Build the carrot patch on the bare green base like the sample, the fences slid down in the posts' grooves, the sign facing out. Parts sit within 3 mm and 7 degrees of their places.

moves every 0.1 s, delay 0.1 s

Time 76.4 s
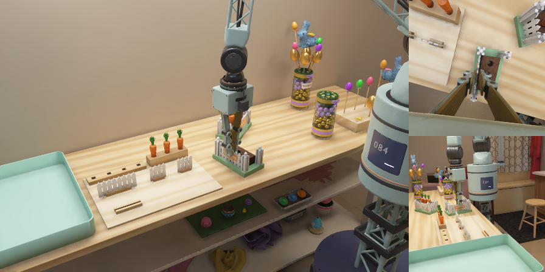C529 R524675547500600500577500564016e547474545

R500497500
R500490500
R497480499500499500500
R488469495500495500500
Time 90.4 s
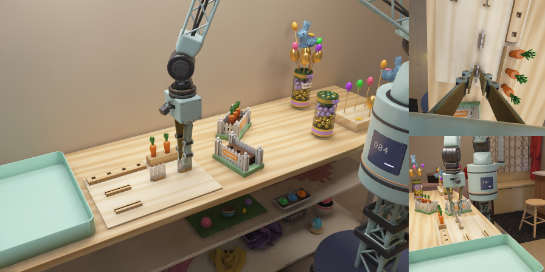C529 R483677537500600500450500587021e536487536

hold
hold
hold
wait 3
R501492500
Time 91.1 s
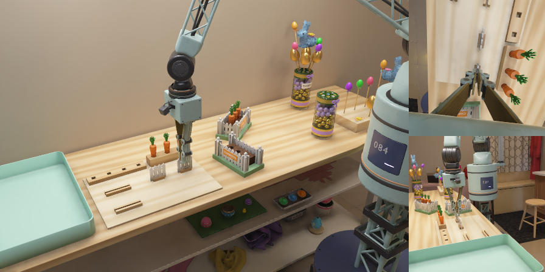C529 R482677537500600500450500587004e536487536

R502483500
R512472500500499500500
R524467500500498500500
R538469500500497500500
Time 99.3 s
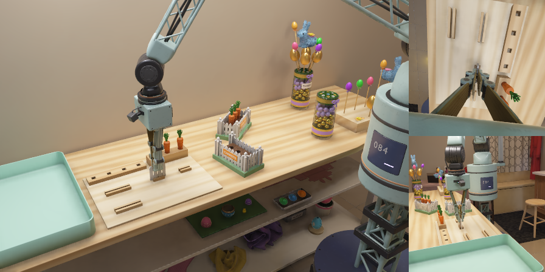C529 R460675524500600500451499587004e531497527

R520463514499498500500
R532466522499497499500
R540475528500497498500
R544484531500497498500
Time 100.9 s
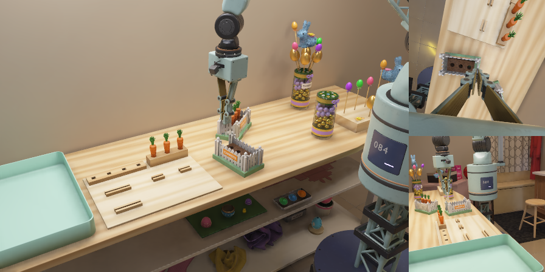C529 R520654567499600499436500577004e563459558

hold
R500501500500500501500
hold
hold
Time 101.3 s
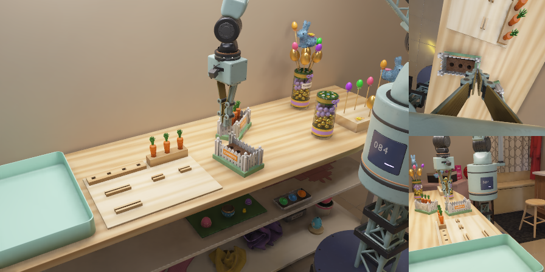C529 R520656567500600500436499577004e561461557

R500504500
R500509500
R500513500
R500514500
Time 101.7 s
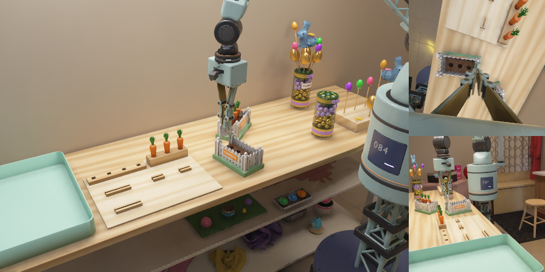C529 R520658567500600500436500577004e560462558

R500520500
R500527500
R500528500
R500525500
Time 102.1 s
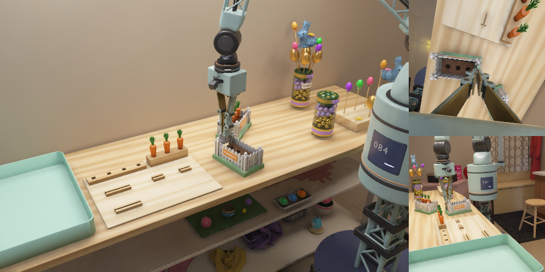C529 R520668567500600500436500577004e554468559

R500518500
R500512500
hold
R500501500
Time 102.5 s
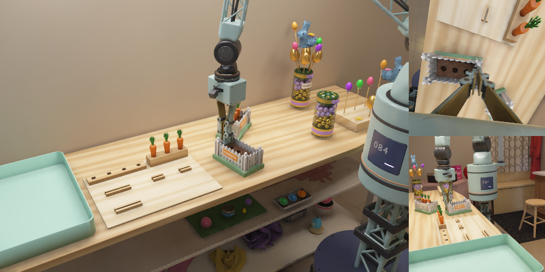C529 R520674567500600500437500577004e548475560

hold
hold
R500501500500500500510
R500501500500500500508
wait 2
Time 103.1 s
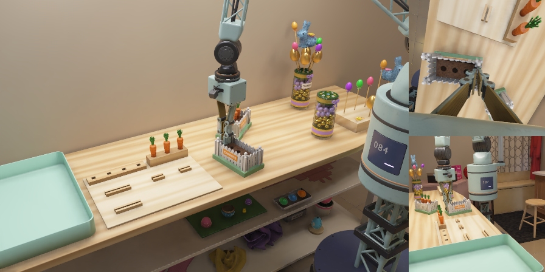C529 R520674567499600500436500577005e548475560

hold
hold
R500496500
R500489500
R498478500
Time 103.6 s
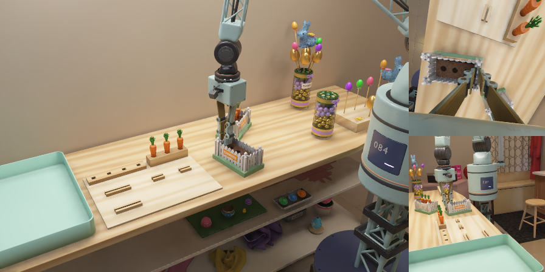C529 R520674567499600500436500577014e548475560

R495466500500501500500
R484462499500503500526
R469468497500504499500
R456479496500505499500
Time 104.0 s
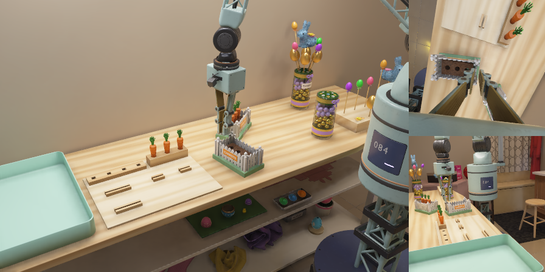C529 R517662567498600500438499578014e556466558

R450486496500505499500
R449490497500505500500
R447493497499506501500
R450496496499505501500
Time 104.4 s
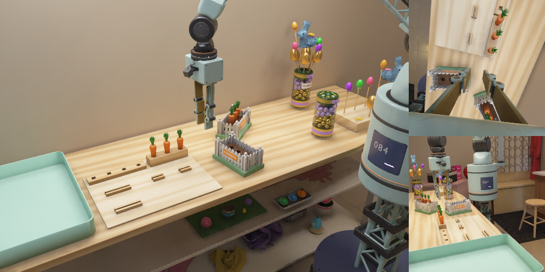C529 R498654565501600500444500583040e554467554

R455500496500504501500
R466505497500504502500
R481509499
R492508500
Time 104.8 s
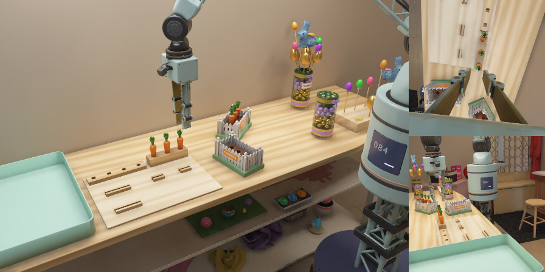C529 R479654563502600500450501586040e547474553

hold
R500502500
R500500500
hold
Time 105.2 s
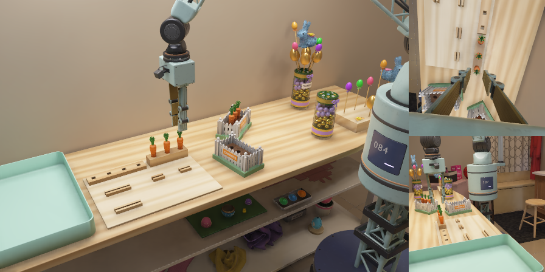C529 R477656563500600500450500587040e546476553

R500504500
R500512500
R500524500
R500534500
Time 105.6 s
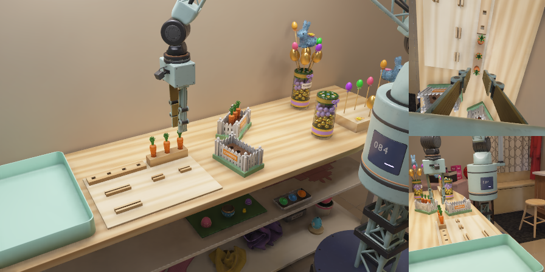C529 R477658563500600500450500587040e545477553

R500535500
R500526500
R500514500
hold
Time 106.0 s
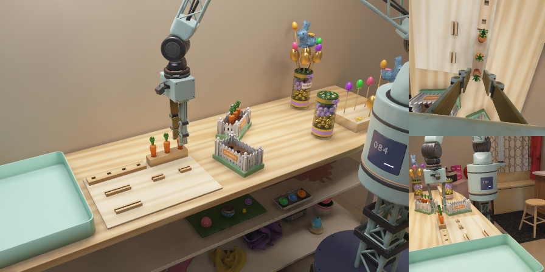C529 R477671563500600499450501587040e539486554

hold
hold
R500500500500500500479
hold
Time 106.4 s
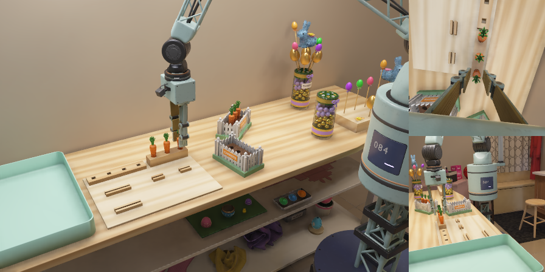C529 R477672563500600500450500587040e538487554

hold
hold
hold
hold
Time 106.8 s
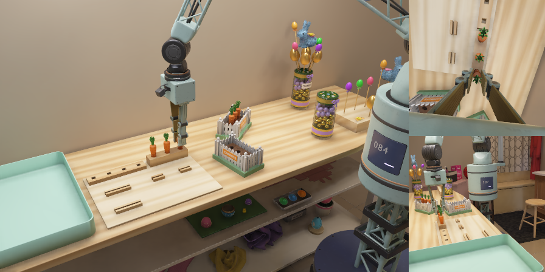C529 R477672563500600500450500587023e538487554

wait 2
R500491500
R500481500500501500500
R501466500500503500500
R503457499500506500500
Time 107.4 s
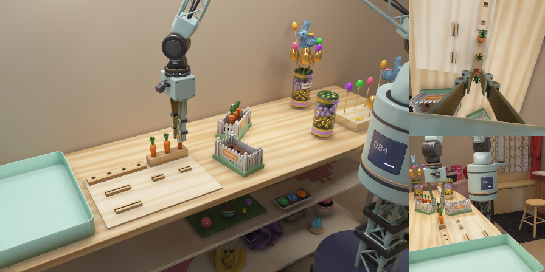C529 R477667563499600500451500587023e540484554

R510456497500512499500
R516463495500517499500
R524475493500520498500
R531482491500520498500
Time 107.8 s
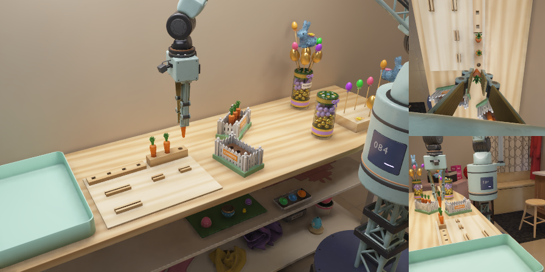C529 R482650562498600500469499595023e550471552

R534490490500520499500
R535496489499520499500
R533499489499519499500
R533501490499519498500
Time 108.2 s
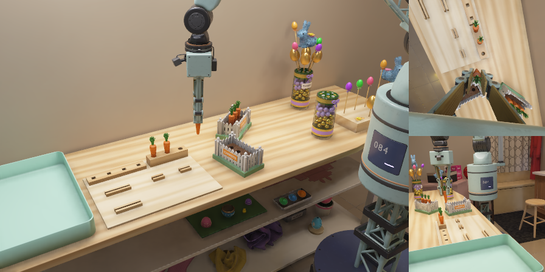C529 R496646558498600500498500600023e558462549

R534500490499520498500
R534501490499520498500
R533500490500520498500
R533501490500520498500
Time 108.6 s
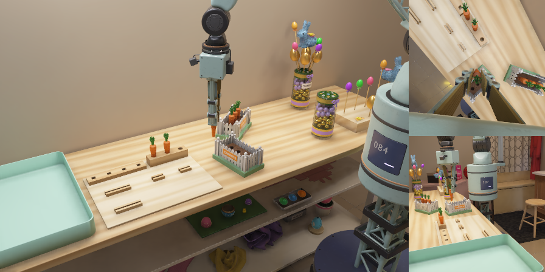C529 R511646554499600500527500596023e563457547

R534501490499519499500
R535502490499519499500
R536504490499519499500
R534510489500520498500
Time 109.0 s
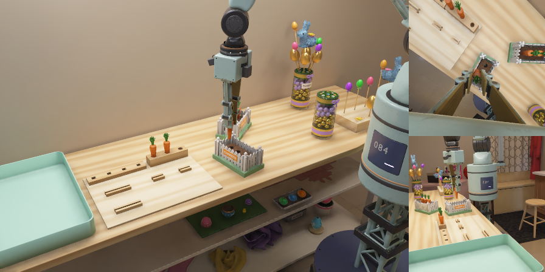C529 R525647549498600500554501584023e568452545

R530518490500519498500
R525525492500518499500
R515525496499513499500
R506518499499508499500
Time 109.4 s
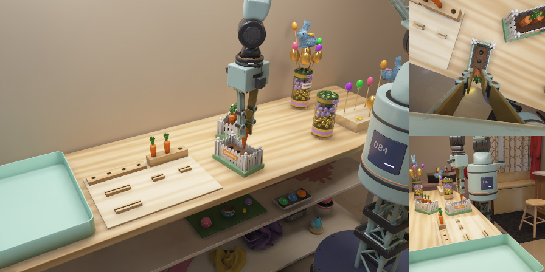C529 R536654546499600501573500569023e565455543

R501509500
R499503500
hold
hold
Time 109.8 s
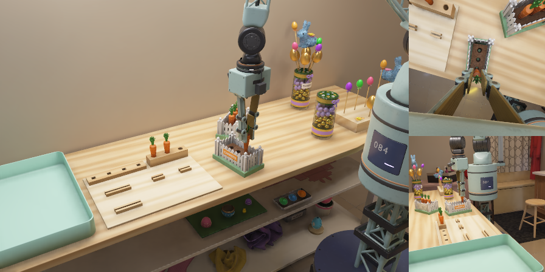C529 R537659546500600500577500563023e561459544

R500507500
R500514501
R499521501
R500523500
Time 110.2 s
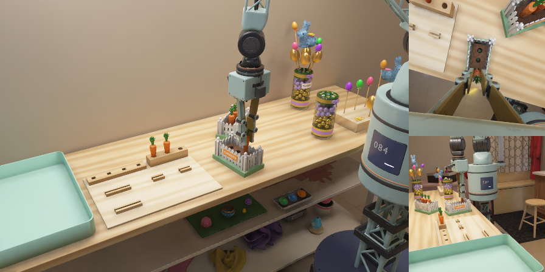C529 R537663546500600500577500564023e558461544

R500519500
R500513500
R501505500
hold
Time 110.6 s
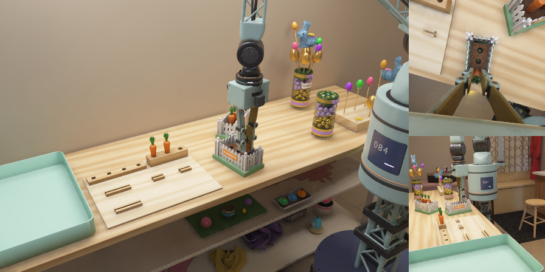C529 R537670546500600500577500564023e552468544

hold
R500500500
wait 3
R500500500500500500510
hold
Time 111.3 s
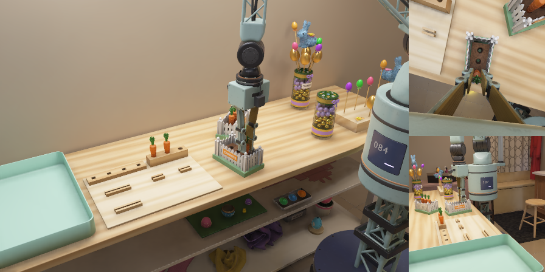C529 R537670546500600500577500564023e552468544

hold
hold
R500497500
R500490500
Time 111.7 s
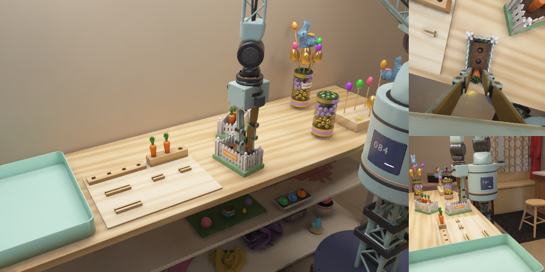C529 R537670546500600500577500564033e552468544

R500479500
R500464500
R497456501500498500500
R488459502500493500500
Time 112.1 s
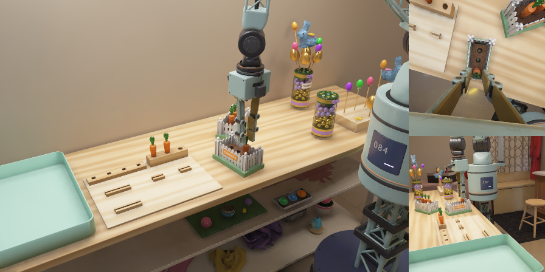C529 R537659546499600500577500564033e559460544

R477472503500488500507
R469486504500484499500
R465496506500481499500
R463501506500480500500
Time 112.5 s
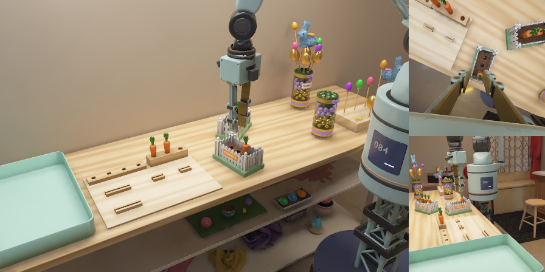C529 R530648547499600500567500575040e568452543

R465503505500481501500
R466503505500481501500
R466503506501481501500
R467503505501481501500
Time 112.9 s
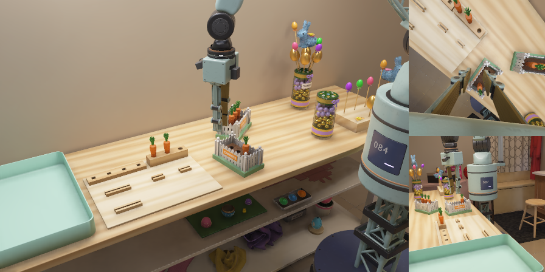C529 R513649549501600500539500592040e563457544

R467503504500481502500
R468503505500482502500
R468503505500482501500
R468503505500481501500
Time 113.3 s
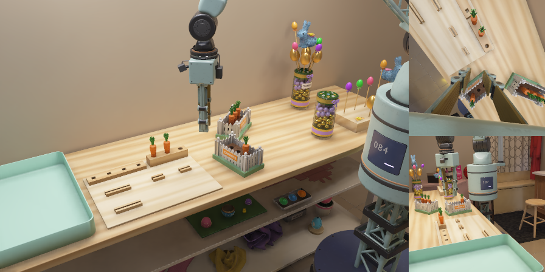C529 R501650551501600500516500599040e557462545

R468504505500481501500
R467503505500482502500
R466503505500482502500
R465504506500481502500
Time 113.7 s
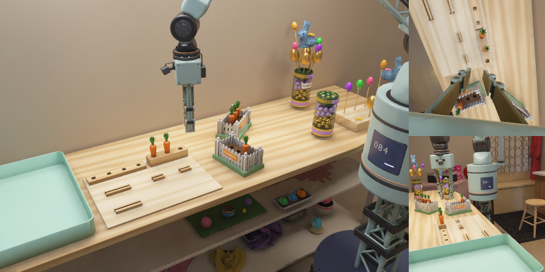C529 R485651553501600500485501599040e551469546

R465504505500481502500
R464506505501482502500
R468508505501484502500
R477509503500488501500
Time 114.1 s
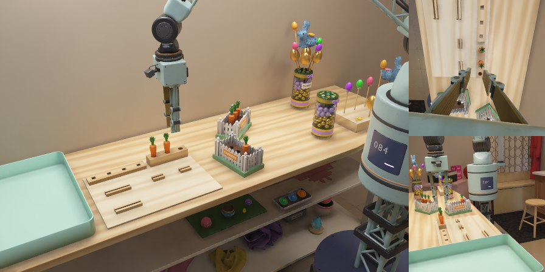C529 R470653556501600500458500591040e545476547

R487508502500493502500
hold
hold
hold
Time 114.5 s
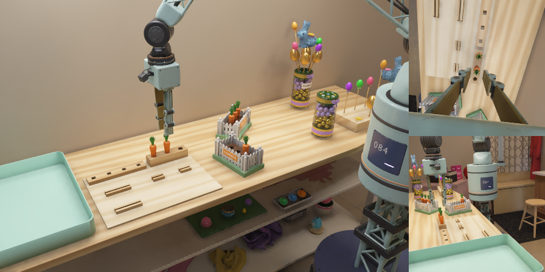C529 R465656556500600500450500587040e541482548

hold
R499508500
R500518500
R500531500
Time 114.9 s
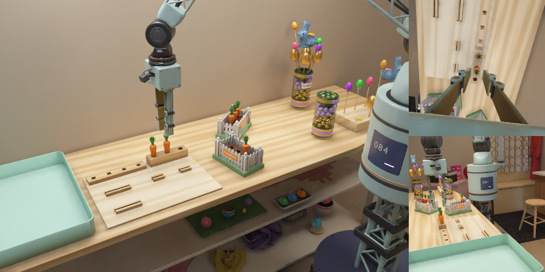C529 R465658556499600500450500587040e541482548

R500536500
R499531500
R501520500
R501508500
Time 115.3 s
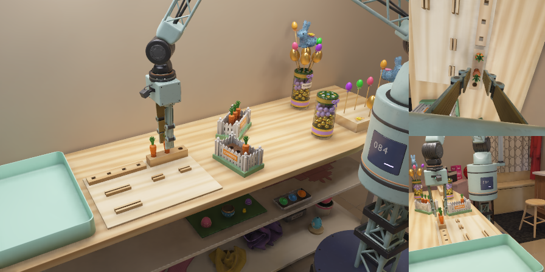C529 R465671556500600500450500587040e535491548

hold
R500500500
R500499500500500500478
hold
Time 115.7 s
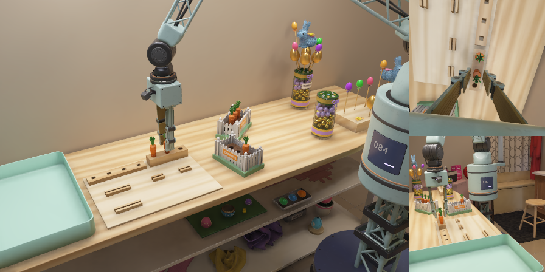C529 R465672556499600500450500587040e534492549

hold
hold
hold
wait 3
R500492500
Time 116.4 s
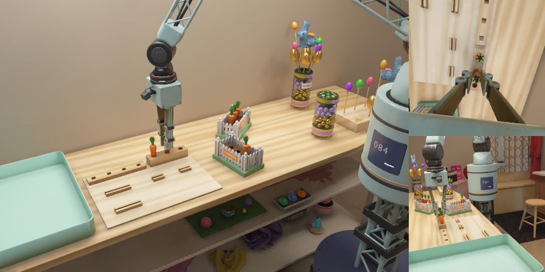C529 R465672556500600500450500587023e534492549

R500481500500501500500
R501465500500503500500
R504457500500506499500
R515459499500512499500
